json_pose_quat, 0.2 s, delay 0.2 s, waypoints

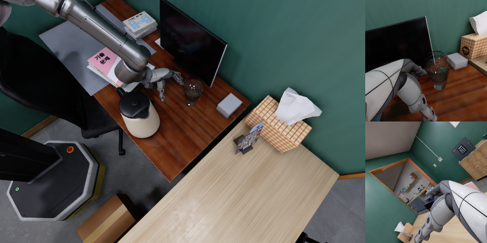R 680 -31 375, -8 100 -5, 99 9 11, 104, tips 9 -10 133, 25 112 135, 7 113 135, -11 113 131. L 355 840 116, 37 10 -92, 9 -99 -7, 104, tips 9 10 133, 24 -110 136, 6 -113 135, -11 -113 131. Camera 696 566 780, -28 28 -92, 69 72 1
{"right": {"position": [0.680, -0.031, 0.375], "rotation": [0.481, -0.462, -0.560, -0.492], "gripper": 0.104, "thumb": [0.009, -0.010, 0.133], "index": [0.025, 0.112, 0.135], "middle": [0.007, 0.113, 0.135], "ring": [-0.011, 0.113, 0.131]}, "left": {"position": [0.355, 0.840, 0.116], "rotation": [0.041, -0.980, -0.038, -0.191], "gripper": 0.104, "thumb": [0.009, 0.010, 0.133], "index": [0.024, -0.110, 0.136], "middle": [0.006, -0.113, 0.135], "ring": [-0.011, -0.113, 0.131]}}

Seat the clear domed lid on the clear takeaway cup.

{"right": {"rotation": [0.481, -0.461, -0.560, -0.493]}, "left": {"position": [0.349, 0.839, 0.112], "rotation": [0.042, -0.980, -0.044, -0.191], "index": [0.025, -0.115, 0.134], "ring": [-0.012, -0.113, 0.131]}}
